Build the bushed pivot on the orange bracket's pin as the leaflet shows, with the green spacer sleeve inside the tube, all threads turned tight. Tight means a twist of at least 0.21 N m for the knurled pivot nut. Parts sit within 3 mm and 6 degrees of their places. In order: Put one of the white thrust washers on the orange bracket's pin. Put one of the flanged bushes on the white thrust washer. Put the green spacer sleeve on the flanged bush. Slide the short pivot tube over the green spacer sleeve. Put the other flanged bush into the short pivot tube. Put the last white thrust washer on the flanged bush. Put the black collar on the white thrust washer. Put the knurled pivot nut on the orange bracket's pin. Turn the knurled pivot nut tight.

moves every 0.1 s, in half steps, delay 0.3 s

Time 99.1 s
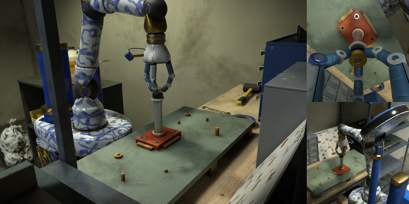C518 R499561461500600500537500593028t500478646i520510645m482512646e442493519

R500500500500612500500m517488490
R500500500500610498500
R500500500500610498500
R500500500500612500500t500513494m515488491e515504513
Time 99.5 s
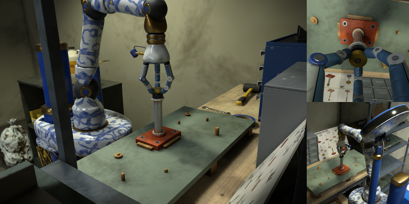C518 R499561461500600500593500536027t500479646i519510645m482512646e443493520

R500500500500610500500
R500500500500610500500i484493492e518506517
R500500500500610498500
R500500500500612500500e527508523
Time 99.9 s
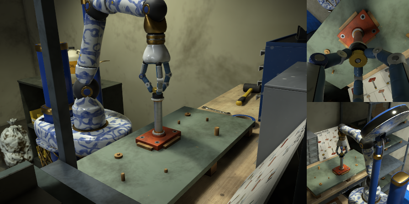C518 R498561461500600500589500455027t500479646i519510645m482512645e445493522

R500500500500610500500
R500500500500610500500e541516531
R500500500500612498500
R500500500500612500500
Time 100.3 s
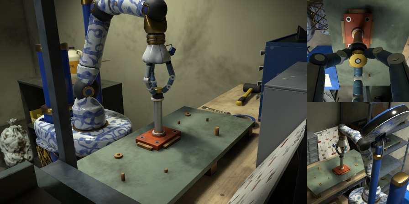C518 R498561461500600500527500404027t500479646i519511645m482512646e450495526

R500500500500608500500
R500502500498608500500e559534529
R500502500498612500500
R500502500500612502500
